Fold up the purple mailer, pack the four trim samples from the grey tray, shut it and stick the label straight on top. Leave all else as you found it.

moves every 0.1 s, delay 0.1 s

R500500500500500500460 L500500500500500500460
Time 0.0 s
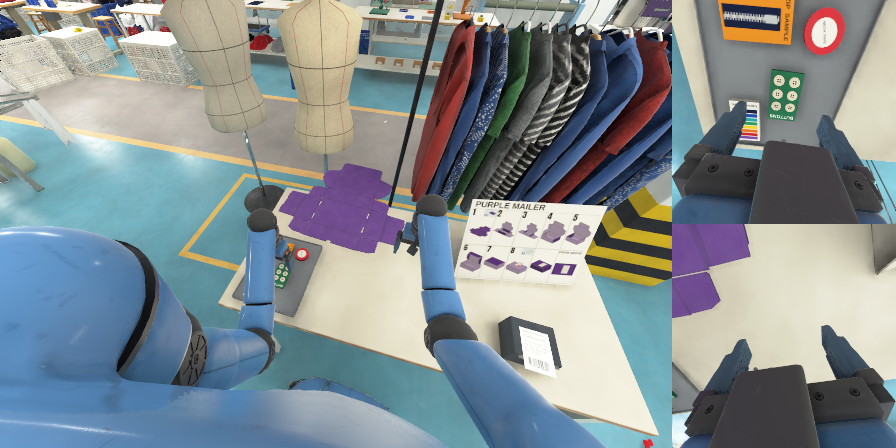C551 R562679360500600500594500467094e557636281 L447689356500600500595500467094e451654279

R495505506503500499460 L507502499500500500460
R488512517509500497460 L518506497500499500460
R482518525514500495500 L527511496500499500460
R479521529516500494460 L532513495500499500460
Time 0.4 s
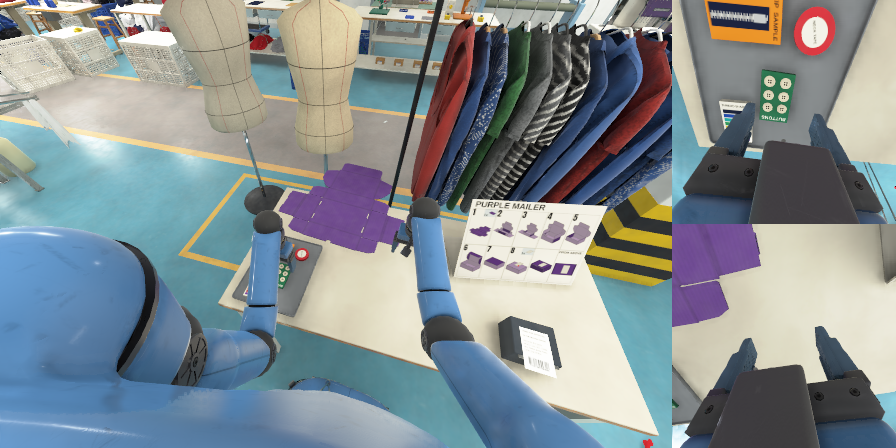C551 R557684366504599511594500466064e554637280 L454692355500600500595500468058e452655278

R477523531517500494460 L534513494500498500470
R477523532518501494460 L534513495
R478521530517501494465 L532512496500499499500
R480518526515500495500 L529511496500499499500
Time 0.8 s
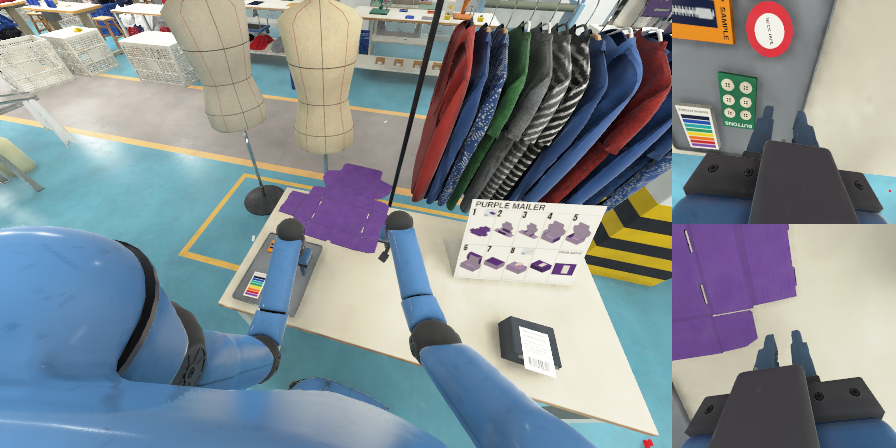C551 R548694380513593535594499465007e548637280 L469698353499600500596500471028e455655276

R486512518511499497500 L519507497
R494504508 L508502499
R498500502502500500500
hold
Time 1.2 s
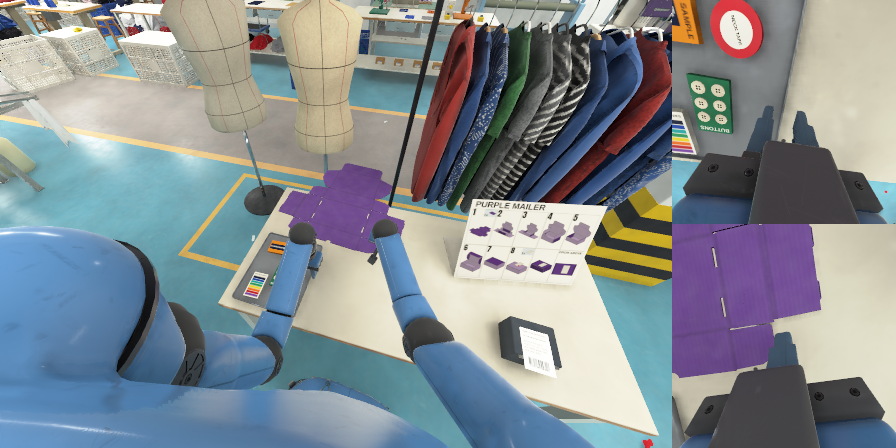C551 R544697385516588544594500466000e545636280 L474700352500600500596500471028e456655276

L500500499500500500492
L500506499
L500515498
L500518498501499500500
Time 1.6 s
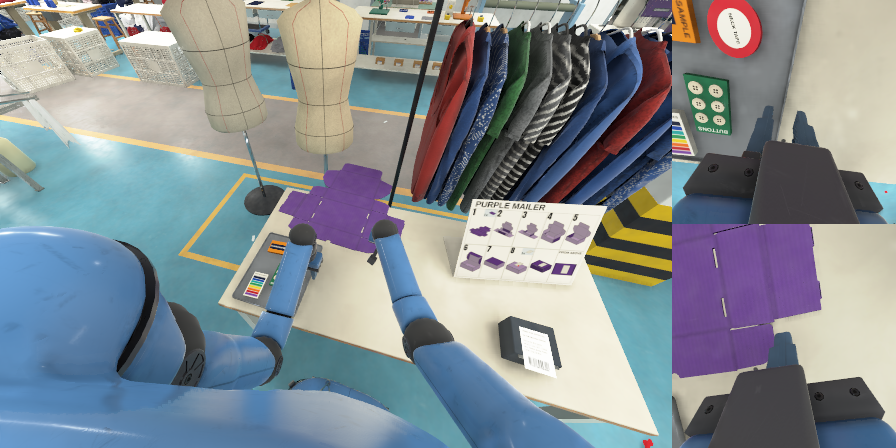C551 R544698385516588544594500466000e545637280 L474703352500600500596500471023e455655275

L501515499501499499477
L500510499
hold
hold
